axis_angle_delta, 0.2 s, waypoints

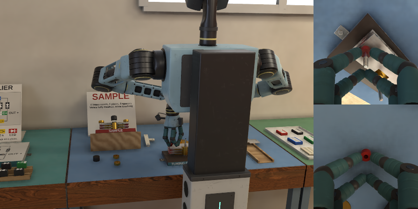R 405 -170 16, -2 9 -100, -96 -26 0, 10, tips 18 -12 130, 19 14 130, -19 7 128, -19 -6 128. L 277 55 74, -6 -6 -100, 71 -71 0, 10, tips 19 13 131, 19 -13 131, -19 -7 128, -19 5 128. Base. Camera -1187 435 666, 95 -19 -26, -19 -98 2

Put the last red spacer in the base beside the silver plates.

right position: 0.0 0.0 0.0; rotation: -0.70 -0.71 0.10 0.2; gripper: 0.0; thumb: 0.0 0.7 -0.2; index: 0.0 -1.2 -0.4; middle: 0.0 -0.7 -0.3; ring: 0.0 0.6 -0.3
left position: 0.0 -0.1 -0.3; rotation: -0.55 -0.51 0.66 0.1; gripper: 0.0; thumb: 0.0 -0.7 -0.3; index: 0.1 1.2 -0.5; middle: 0.0 0.5 -0.2; ring: 0.0 -0.5 -0.2
base: 0.0 0.0 0.0
